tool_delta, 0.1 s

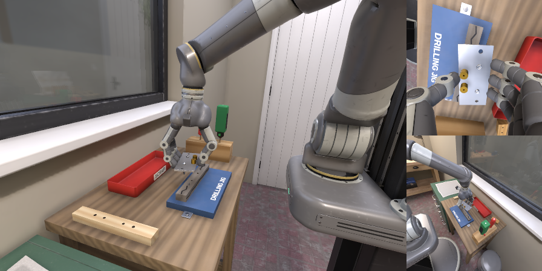R -32 246 568, -3 100 1, -99 -3 11, 50, tips 0 -38 176, 30 36 178, 0 36 178, -30 36 178. Camera 1200, 1 29 96, 100 -5 0

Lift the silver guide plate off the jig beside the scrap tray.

R507526502499501477485t500523493i500488497m500488497r500488497
